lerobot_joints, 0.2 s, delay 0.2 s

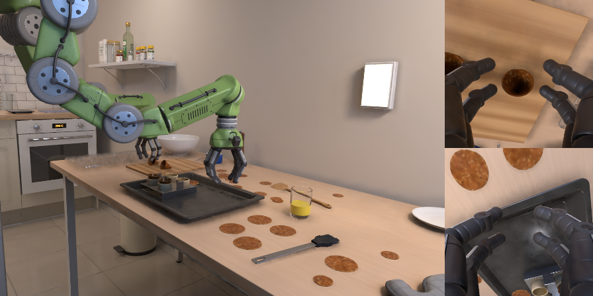R joints 15 -13 58 67 121 147 -53, 472 -299 120, 0 1 -100, -93 36 0, 36, tips 19 -26 147, 18 25 147, -18 26 147, -18 -26 147. L joints 19 24 37 29 33 -104 -63, 608 377 56, 7 1 -100, -22 97 0, 55, tips 18 36 146, 18 -35 146, -18 -36 147, -18 35 147. Torso joints 720. Base. Camera -186 -1005 372, 67 73 -17, 74 -67 3
{"right_j1.pos": 15.0, "right_j2.pos": -13.0, "right_j3.pos": 58.4, "right_j4.pos": 66.9, "right_j5.pos": 121.2, "right_j6.pos": 146.9, "right_j7.pos": -52.9, "right_grip.pos": 28, "right_thumb_x.pos": 18.6, "right_thumb_y.pos": -26.1, "right_thumb_z.pos": 146.7, "right_index_x.pos": 18.4, "right_index_y.pos": 25.4, "right_index_z.pos": 146.8, "right_middle_x.pos": -18.4, "right_middle_y.pos": 25.9, "right_middle_z.pos": 146.6, "right_ring_x.pos": -18.4, "right_ring_y.pos": -25.7, "right_ring_z.pos": 146.6, "left_j1.pos": 19.0, "left_j2.pos": 24.3, "left_j3.pos": 37.1, "left_j4.pos": 28.7, "left_j5.pos": 33.2, "left_j6.pos": -104.1, "left_j7.pos": -63.4, "left_grip.pos": 44, "left_thumb_x.pos": 18.3, "left_thumb_y.pos": 35.6, "left_thumb_z.pos": 146.4, "left_index_x.pos": 18.4, "left_index_y.pos": -35.5, "left_index_z.pos": 146.4, "left_middle_x.pos": -18.4, "left_middle_y.pos": -35.9, "left_middle_z.pos": 146.9, "left_ring_x.pos": -18.4, "left_ring_y.pos": 35.5, "left_ring_z.pos": 146.6, "t1.pos": 720.2, "forward.pos": 0.0, "left.pos": 0.0, "turn_left.pos": 0.0}

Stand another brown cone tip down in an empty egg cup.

{"right_j1.pos": 15.0, "right_j2.pos": -13.0, "right_j3.pos": 58.4, "right_j4.pos": 66.9, "right_j5.pos": 121.2, "right_j6.pos": 147.0, "right_j7.pos": -53.0, "right_grip.pos": 28, "right_thumb_x.pos": 18.6, "right_thumb_y.pos": -25.6, "right_thumb_z.pos": 146.3, "right_index_x.pos": 18.4, "right_index_y.pos": 25.8, "right_index_z.pos": 146.9, "right_middle_x.pos": -18.4, "right_middle_y.pos": 26.2, "right_middle_z.pos": 146.7, "right_ring_x.pos": -18.4, "right_ring_y.pos": -24.7, "right_ring_z.pos": 146.0, "left_j1.pos": 18.9, "left_j2.pos": 25.7, "left_j3.pos": 33.4, "left_j4.pos": 28.1, "left_j5.pos": 31.1, "left_j6.pos": -99.8, "left_j7.pos": -65.3, "left_grip.pos": 39, "left_thumb_x.pos": 18.3, "left_thumb_y.pos": 31.4, "left_thumb_z.pos": 146.5, "left_index_x.pos": 18.4, "left_index_y.pos": -31.3, "left_index_z.pos": 146.4, "left_middle_x.pos": -18.4, "left_middle_y.pos": -30.5, "left_middle_z.pos": 146.9, "left_ring_x.pos": -18.4, "left_ring_y.pos": 30.3, "left_ring_z.pos": 146.6, "t1.pos": 720.2, "forward.pos": 0.0, "left.pos": 0.0, "turn_left.pos": 0.0}
